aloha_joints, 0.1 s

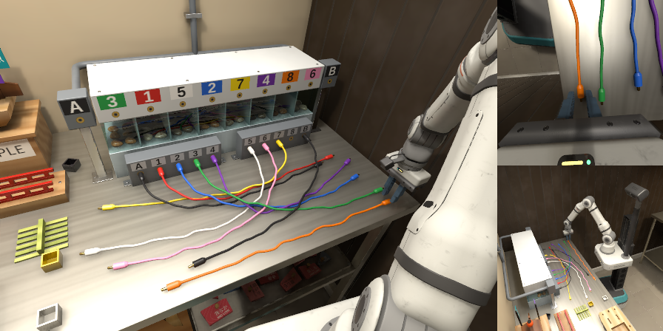R joints 44 32 113 0 35 36, 411 -337 42, 0 0 -100, 99 17 0, 21. Torso joints 508. Base. Camera -1 259 615, 71 -25 -65, -28 -96 7
[0.765, 0.557, 1.978, 0.000, 0.603, 0.636, 0.19, 0.508, 0.000, 0.000, 0.000]

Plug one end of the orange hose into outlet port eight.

[0.763, 0.585, 1.977, 0.000, 0.576, 0.637, 0.19, 0.508, 0.000, 0.000, 0.000]
